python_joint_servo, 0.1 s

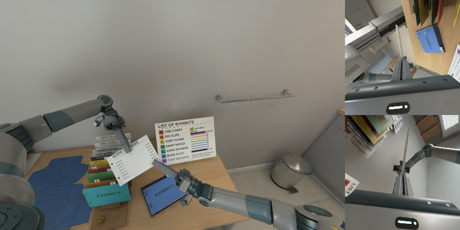R joints 52 14 -103 89 -130 -38 -132, 462 240 308, 6 95 32, -69 -19 70, 3. L joints 53 68 -60 89 130 -97 -41, 458 376 342, -40 -71 -59, 68 19 -70, 3. Torso joints 911. Base. Camera 138 34 852, 75 29 -59, 36 -93 0
right.servo_j([0.901, 0.250, -1.793, 1.558, -2.262, -0.665, -2.304])
right.gripper.move(0.003)
left.servo_j([0.932, 1.192, -1.041, 1.555, 2.273, -1.690, -0.708])
left.gripper.move(0.003)
torso.move(0.911)
base.move(0.000, 0.000, 0.000)

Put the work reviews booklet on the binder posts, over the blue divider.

right.gripper.move(0.000)
left.servo_j([0.929, 1.195, -1.040, 1.557, 2.275, -1.685, -0.706])
left.gripper.move(0.000)
